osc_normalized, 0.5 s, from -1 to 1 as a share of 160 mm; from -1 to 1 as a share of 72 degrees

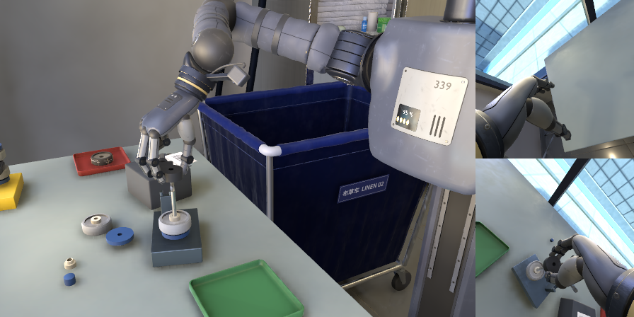R 527 -191 166, 0 -1 -100, 100 9 0, 31, tips 16 22 124, 24 68 125, 6 69 125, -10 43 56, -22 42 51. L 466 362 229, 0 0 -100, -100 0 0, 96, tips 15 12 123, 21 -106 124, 4 -106 125, -13 -107 122, -28 -104 102. Base. Camera 764 430 465, -48 -79 -39, -85 52 -1

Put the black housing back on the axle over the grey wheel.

[-0.001, 0.000, -0.092, 0.000, 0.000, 0.000, 0.66, -0.008, 0.002, 0.000, 0.000, 0.000, 0.000, 0.000, 0.000, 0.000, 0.000, 0.000, 0.000, 0.000, 0.000, 0.000, 0.000, 0.000, 0.000, 0.000, 0.000, 0.000, -1.00, 0.000, 0.000, 0.000, 0.000, 0.000, 0.000, 0.000, 0.000, 0.000, 0.000, 0.000, 0.000, 0.000, 0.000, 0.000, 0.000, 0.000, 0.000]
